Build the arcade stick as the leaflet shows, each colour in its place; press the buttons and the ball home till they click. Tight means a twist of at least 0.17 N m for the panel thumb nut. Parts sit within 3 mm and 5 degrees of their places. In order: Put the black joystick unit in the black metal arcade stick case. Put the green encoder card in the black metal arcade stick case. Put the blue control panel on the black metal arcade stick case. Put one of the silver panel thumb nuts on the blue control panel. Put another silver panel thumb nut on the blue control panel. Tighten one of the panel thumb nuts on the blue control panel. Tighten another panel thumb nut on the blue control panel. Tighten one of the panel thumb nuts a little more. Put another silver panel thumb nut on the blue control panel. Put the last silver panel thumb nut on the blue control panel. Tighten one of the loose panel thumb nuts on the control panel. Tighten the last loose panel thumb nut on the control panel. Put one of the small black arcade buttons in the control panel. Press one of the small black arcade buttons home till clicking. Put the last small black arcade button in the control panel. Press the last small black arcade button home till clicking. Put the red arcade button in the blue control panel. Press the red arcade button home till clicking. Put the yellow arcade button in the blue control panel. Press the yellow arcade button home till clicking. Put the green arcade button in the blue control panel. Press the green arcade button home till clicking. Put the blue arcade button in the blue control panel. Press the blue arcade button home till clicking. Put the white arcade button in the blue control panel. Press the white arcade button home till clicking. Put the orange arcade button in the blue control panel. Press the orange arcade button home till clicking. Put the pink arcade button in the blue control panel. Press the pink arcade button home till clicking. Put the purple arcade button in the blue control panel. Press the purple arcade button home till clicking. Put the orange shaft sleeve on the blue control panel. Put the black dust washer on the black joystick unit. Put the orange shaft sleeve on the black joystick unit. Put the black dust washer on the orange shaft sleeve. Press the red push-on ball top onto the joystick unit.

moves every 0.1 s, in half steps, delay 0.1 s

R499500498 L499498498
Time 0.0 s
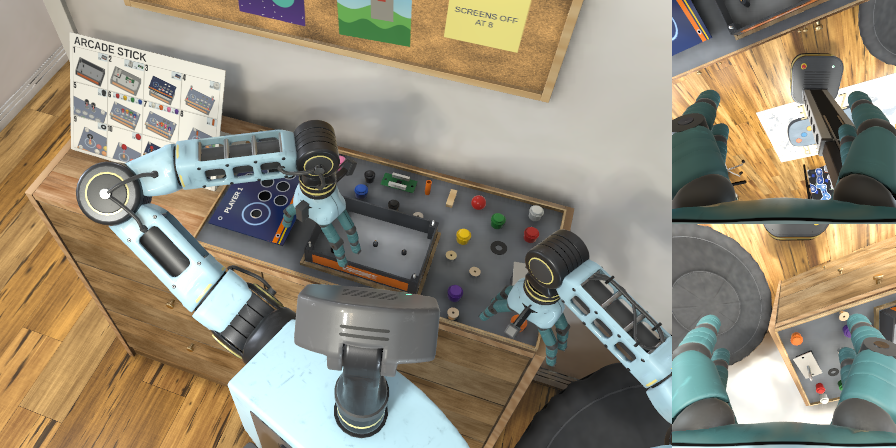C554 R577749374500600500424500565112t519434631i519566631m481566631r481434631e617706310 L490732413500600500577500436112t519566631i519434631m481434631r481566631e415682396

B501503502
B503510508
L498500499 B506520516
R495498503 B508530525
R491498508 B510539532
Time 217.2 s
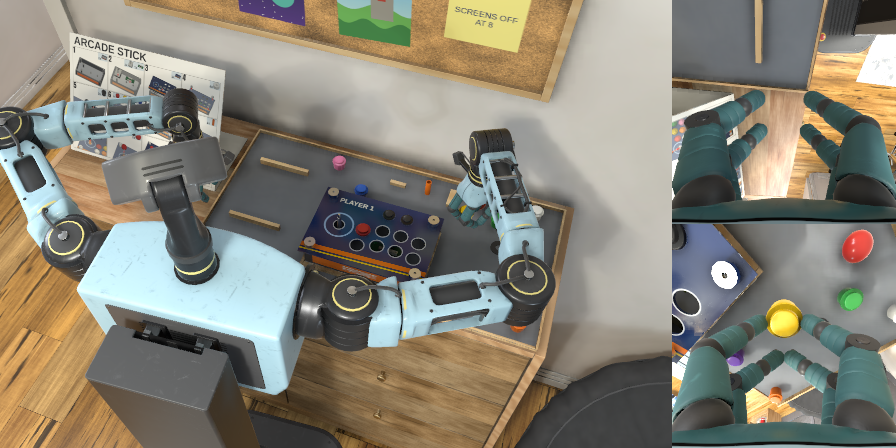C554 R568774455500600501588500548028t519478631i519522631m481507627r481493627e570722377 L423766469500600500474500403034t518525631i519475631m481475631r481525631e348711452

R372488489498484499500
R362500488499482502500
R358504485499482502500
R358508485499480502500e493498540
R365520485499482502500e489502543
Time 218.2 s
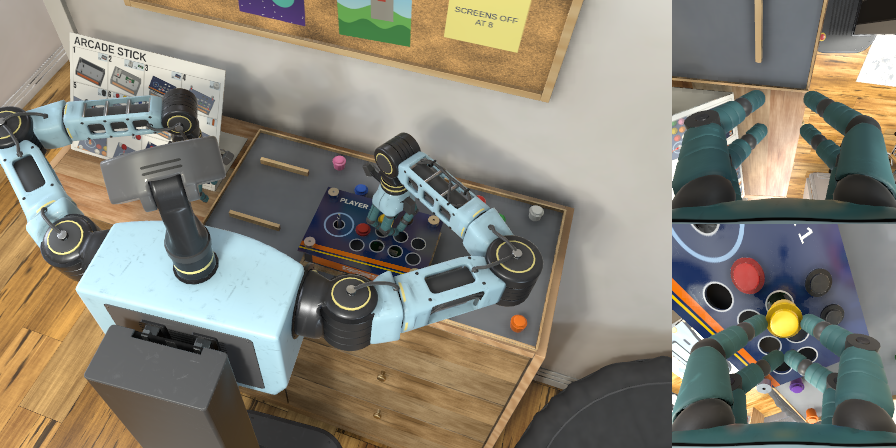C554 R525778451501600500576500564028t519478631i519522631m481507627r481493627e568724387 L422766469500600500474500403034t518525631i519475631m481475631r481525631e348711452

hold
hold
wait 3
R498502499
R499504498
R499508498
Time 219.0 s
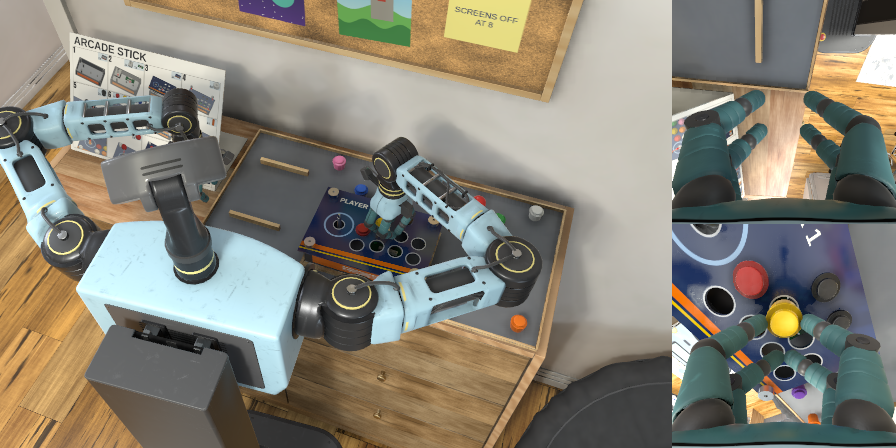C554 R524780451500600500576500565028t519478631i519522631m481507627r481493627e568724388 L423766469500600500474500403034t518525631i519475631m481475631r481525631e348711452

R499512498
R501514498
R501514498
R501514498
R499514498
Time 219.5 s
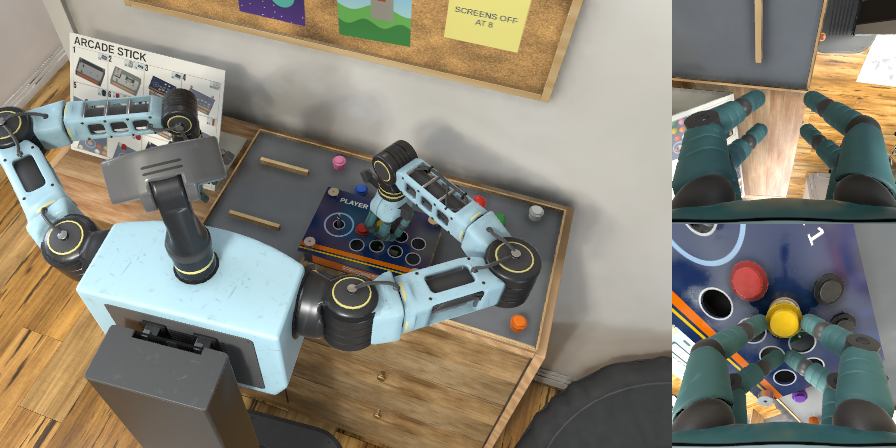C554 R524782451500600500576500565028t519478631i519522631m481507627r481493627e568725388 L423766469500600500474500403034t518525631i519475631m481475631r481525631e348711452

hold
hold
hold
hold
Rt500509498i500485495
Rt500504499i500494498m500499500r500501500
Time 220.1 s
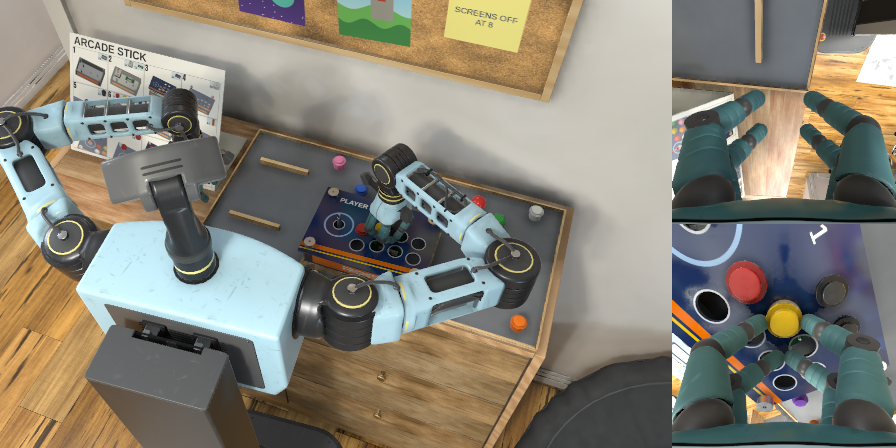C554 R524784451500600500576500565028t519478631i519522631m481507627r481493627e568726388 L423766469500600500474500403034t518525631i519475631m481475631r481525631e348711452

Rt500499500i500501500m500501500r500499500
Rt500497500i500503500m500503500r500497500
Rt500495500i500504500m500505501r500495501
Rt500493500i500507500m500514503r500486503
Rt500496500i500503500m500515504r500485504
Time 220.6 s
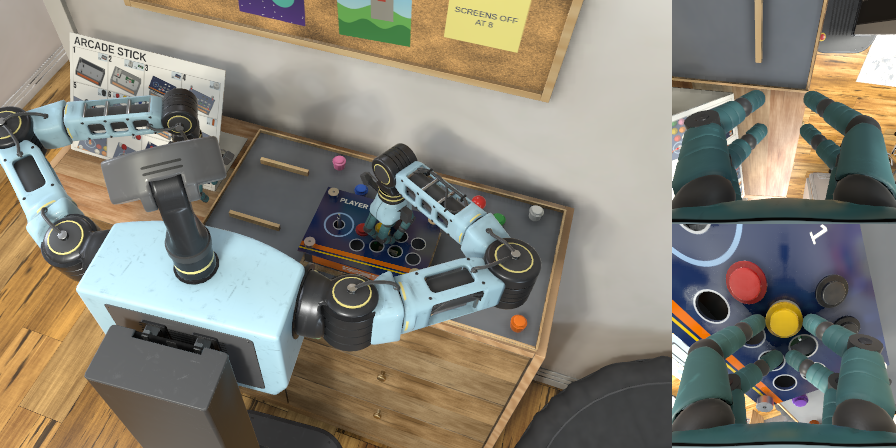C554 R524784451500600500576500565034t519475631i519525632m481510627r481490627e568726388 L423766469500600500474500403034t518525631i519475631m481475631r481525631e348711452

Rt500499500m500513503r500486503
Rt500503500i500497500m500507502r500493502
R500492500t500503499i500494499m500499500r500501500
R500482500t500502500i500497500m500499501r500501501
R500480500t500512500i500487499m500489500r500511500
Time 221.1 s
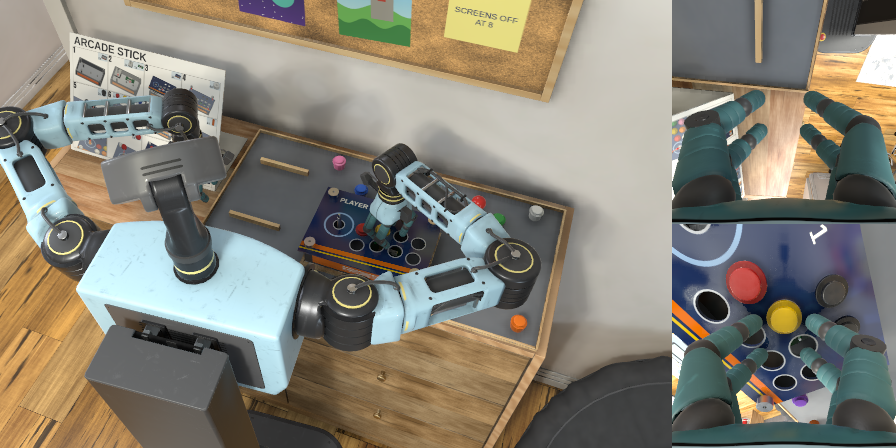C554 R524784451500600500576500565037t519473631i519527631m481524631r481476631e568726388 L423766469500600500474500403034t518525631i519475631m481475631r481525631e348711452

R499486498i500488500m500489500r500511500
Rt500512500i500488500m500493500r500510500
Rt500505500i500495500m500495500r500505500
Rt500502499i500498499m500497499r500502499
Rt500505498i500493497m500491497r500508497
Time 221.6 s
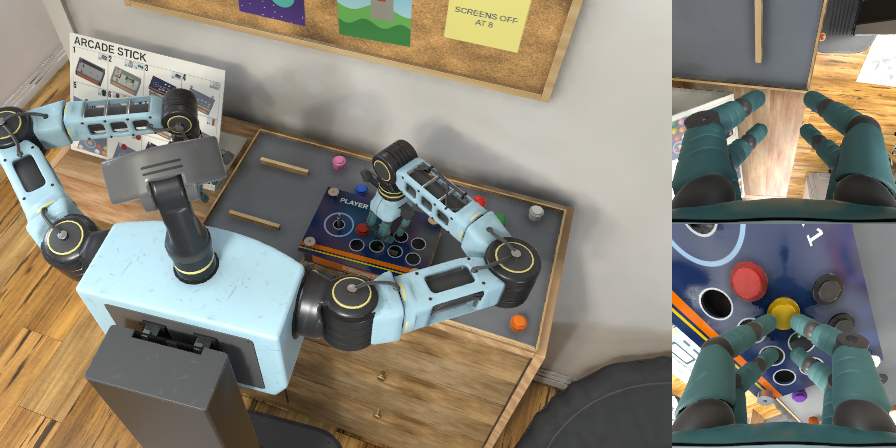C554 R524782451500600500576500565010t519487631i519513631m481514631r481487631e568725388 L423766469500600500474500403034t518525631i519475631m481475631r481525631e348711452

R499502498t500505500i500495500m500496500r500505500
R499506498t500503501i500497501r500503501
R499512498t500502501i500498501m500499501r500501501
R501514498t500504501i500496501m500497501r500503501
R501514498t500505500r500504500
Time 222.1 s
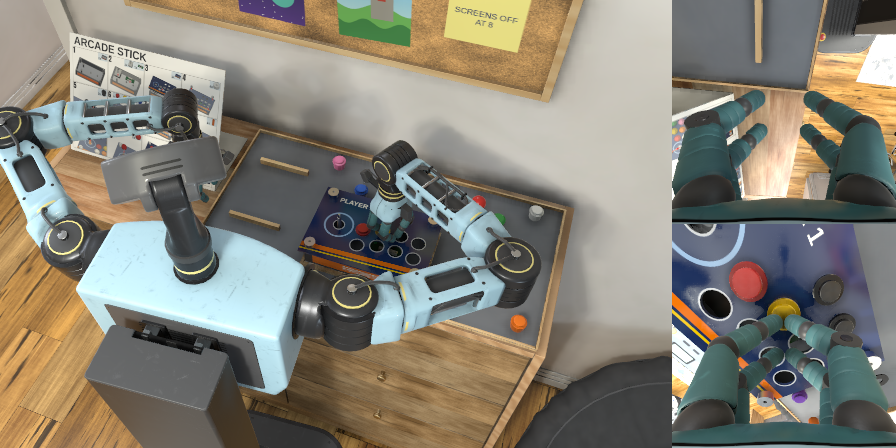C554 R524782451500600500576500565001t519491631i519508631m481509631r481492631e568725388 L423766469500600500474500403034t518525631i519475631m481475631r481525631e348711452

R501514498t500503500i500497500r500501500
Rt500506497i500492496m500493497r500507497
Rt500509496i500486494m500488494r500512494
Rt500512494i500482491m500484492r500516492
Ri500484493m500485493
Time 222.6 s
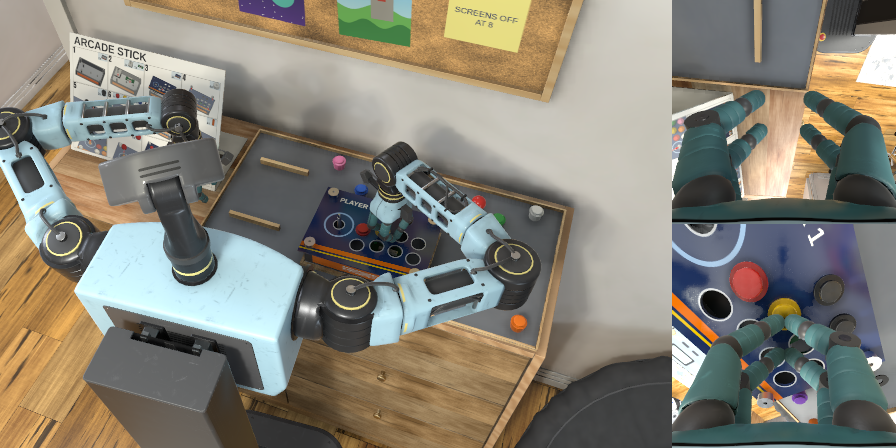C554 R524782451500600501576499565000t519495631i519508631m481506631r481494631e568726387 L422766469500600500474500403034t518525631i519475631m481475631r481525631e348711452

Rt500509496
R499498496t500506498i500488495m500489495r500511495
R501480496t500500499i500496498m500497498r500503498
R524462503498510499500t500484501i500513500m500514500r500485500
R553444509498524499500t500476500i500523500m500524500r500476500
R589450516500542500500t500478501i500522501
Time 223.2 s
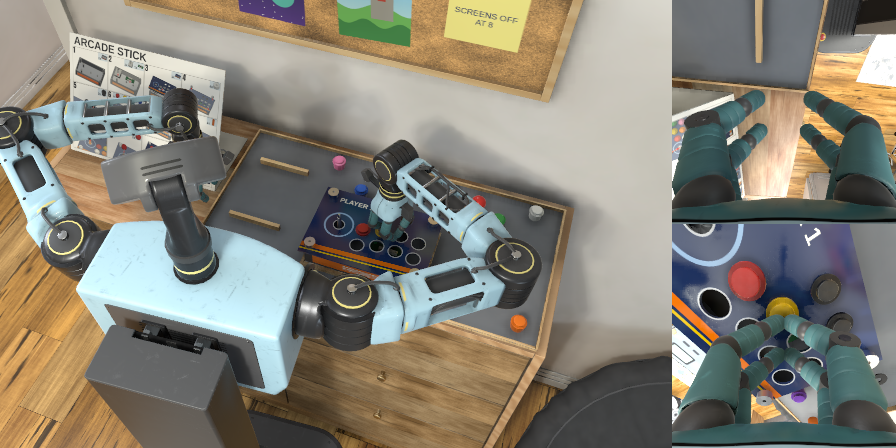C554 R525781451500600500577500564000t519492630i519508630m481508631r481492631e568725387 L423766470500600500474500403034t518525631i519475631m481475631r481525631e348711452

R615464521500554500500r500486500
R632480526500560500500
R642488529500564500500
R643492530501564498500e503488497
R646492528501566498500e498490506
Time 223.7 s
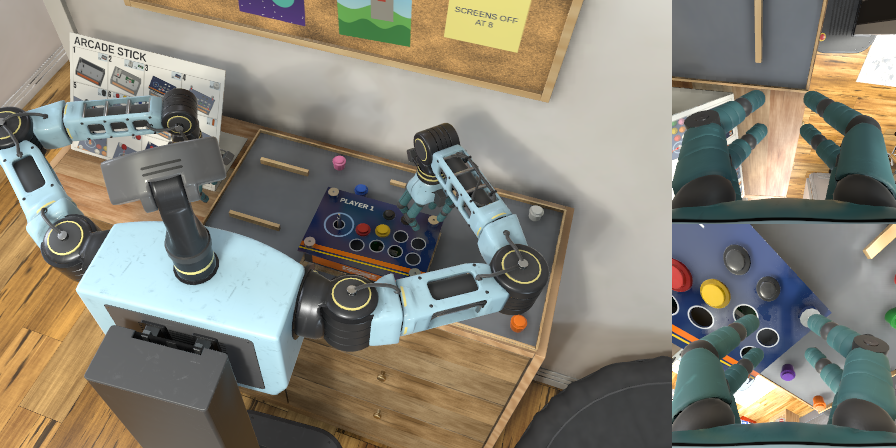C554 R546774456499600500593501536043t519470631i519529631m481530631r481471631e569723383 L423766469500600500474500403034t518525631i519475631m481475631r481525631e348711452

R646492528501566498500
R646492528501566498500
R642498527501564496500
R638510528501562496500
R608544521501550496500
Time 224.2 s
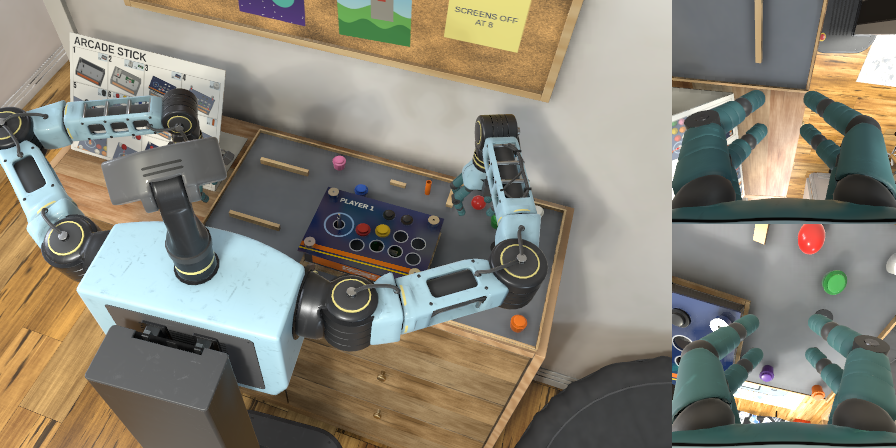C554 R574773462498600500600502493044t519470631i519530631m481530631r481470631e568722386 L423766469500600500474500403034t518525631i519475631m481475631r481525631e348711452

R573580513501534496500
R538594505
R516586501
R504558499
R499532498
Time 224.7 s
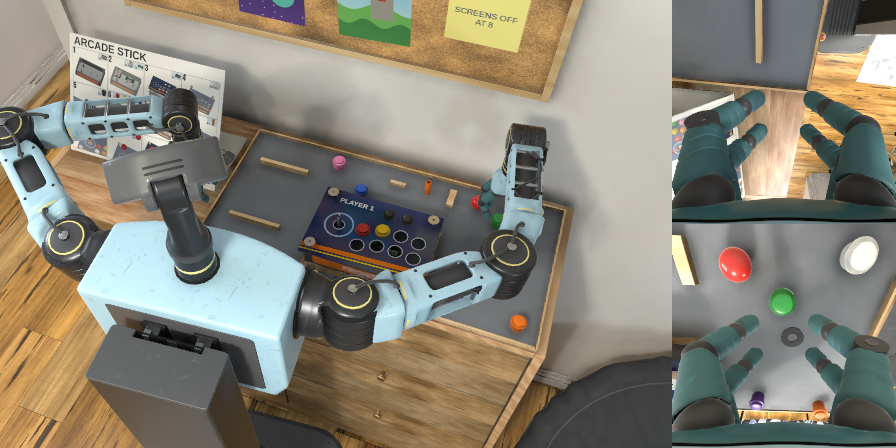C554 R589785465499600500596501471044t519470631i519530631m481530631r481470631e566726392 L423766469500600500474500403034t518525631i519475631m481475631r481525631e348711452

hold
hold
hold
hold
hold
hold
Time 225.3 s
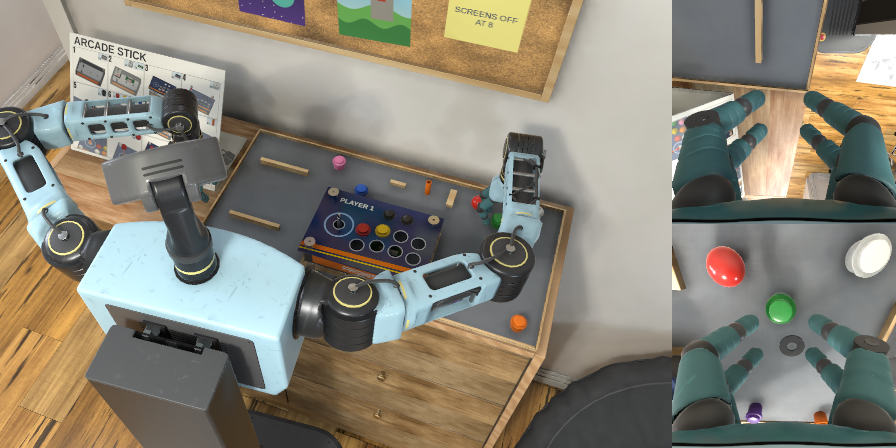C554 R589789465500600500596500471044t519470631i519530631m481530631r481470631e566728392 L423766469500600500474500403034t518525631i519475631m481475631r481525631e348711452

hold
R496498499
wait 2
R496516499
R496532501
R496542501
R496540499
R497528497
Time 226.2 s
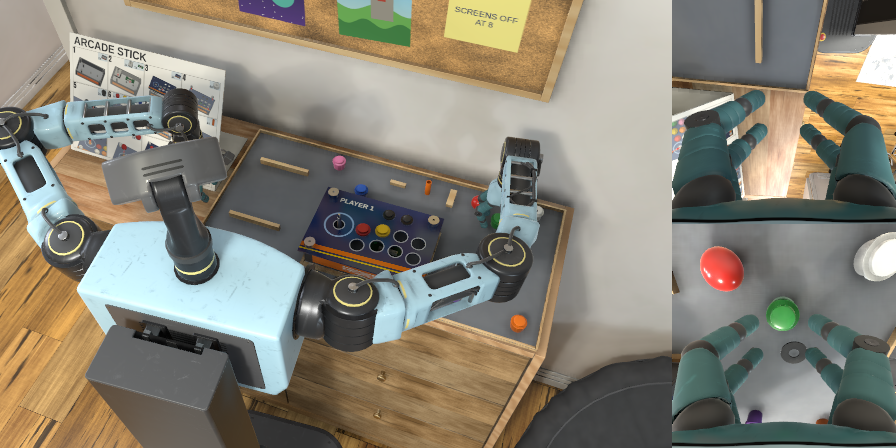C554 R588794466500600500596500471044t519470631i519530631m481530631r481470631e566729392 L423766469500600500474500403034t518525631i519475631m481475631r481525631e348711452

hold
hold
Rt500506500i500494500m500494500r500506500
Rt500502500i500498500m500498500r500502500
Rt500505499i500492499m500492499r500508499
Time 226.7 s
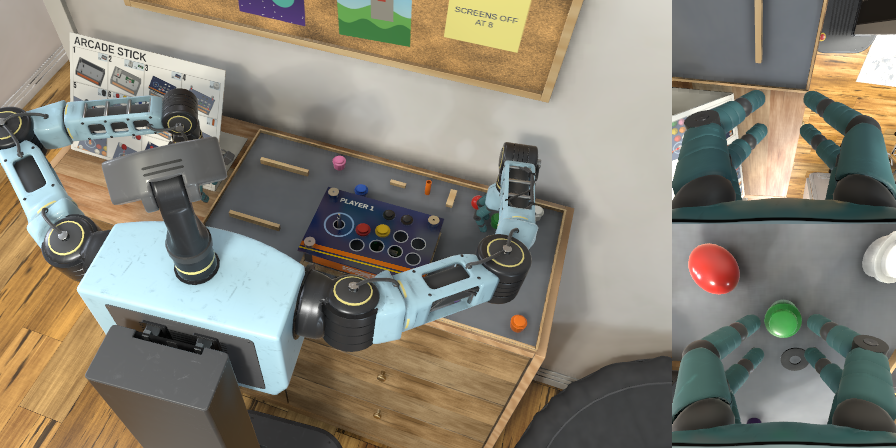C554 R588797466500600500596500471039t519473631i519528631m481528631r481472631e565730393 L423766469500600500474500403034t518525631i519475631m481475631r481525631e348711452

Rt500506500i500495500m500495500r500505500
Rt500505500i500495500m500495500r500505500
Rt500502500i500499500m500496500r500504500
Ri500498500m500499500r500501500
Rt500505499i500492498m500495499r500505499
Rt500509498i500487496m500490497r500510497
